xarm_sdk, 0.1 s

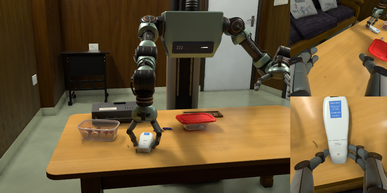R 673 -303 25, 0 0 -100, 17 99 0, 48, tips 0 -33 145, 12 32 147, -12 33 147. L 540 238 183, 63 -53 -56, -64 -77 0, 106, tips 0 62 145, 12 -61 147, -12 -61 147. Base. Camera 1549 -361 420, -97 7 -24, 7 100 0
right.set_servo_cartesian([673.2, -302.6, 24.7, -180.0, -0.1, 170.2])
right.set_gripper_position(327)
right.move_thumb(0.0, -33.1, 145.4)
right.move_index(11.5, 32.4, 146.9)
right.move_middle(-11.5, 32.6, 146.7)
left.set_servo_cartesian([540.4, 237.9, 183.1, -179.9, -55.8, -40.1])
left.set_gripper_position(715)
left.move_thumb(0.0, 62.0, 145.2)
left.move_index(11.5, -61.4, 146.8)
left.move_middle(-11.5, -60.8, 146.9)
base.move(0.0, 0.0, 0.0)

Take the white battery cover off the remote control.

right.set_servo_cartesian([673.2, -302.6, 24.5, -180.0, -0.1, 170.2])
right.set_gripper_position(266)
right.move_thumb(0.0, -30.5, 145.4)
right.move_index(11.5, 27.6, 146.9)
right.move_middle(-11.5, 26.9, 146.7)
left.set_servo_cartesian([540.5, 237.9, 183.0, -180.0, -55.8, -40.1])
left.set_gripper_position(717)
left.move_thumb(0.0, 61.9, 145.3)
left.move_index(11.5, -60.7, 146.1)
left.move_middle(-11.5, -60.8, 147.0)
